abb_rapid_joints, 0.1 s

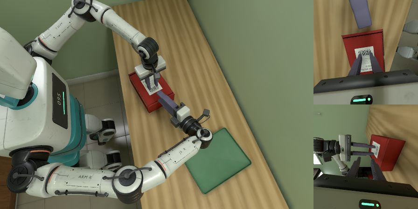R joints 93 23 -116 46 8 89 -14, 527 -31 1017, -37 91 -21, 5 -21 -98, 40. L joints 117 15 -116 78 -61 79 -22, 513 75 960, 0 0 -100, -97 -24 0, 30. Torso joints 313. Base. Camera 440 -364 1685, 8 41 -91, 96 -27 -3
T_ROB_R: MoveAbsJ [93.4,23.1,-116.4,46.4,8.0,88.8,-13.8], vmax, fine, tool0;
T_ROB_R: g_MoveTo 40.2;
T_ROB_L: MoveAbsJ [116.5,15.4,-115.6,78.2,-60.7,79.1,-22.0], vmax, fine, tool0;
T_ROB_L: g_MoveTo 30.1;
Set_torso [312.7];
Set_base [0.0,0.0,0.0];

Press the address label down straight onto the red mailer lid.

T_ROB_R: MoveAbsJ [93.4,23.1,-116.4,46.5,7.9,88.7,-13.8], vmax, fine, tool0;
T_ROB_L: MoveAbsJ [115.0,14.4,-115.9,78.0,-61.7,77.6,-21.2], vmax, fine, tool0;
Set_base [0.0,0.1,0.0];
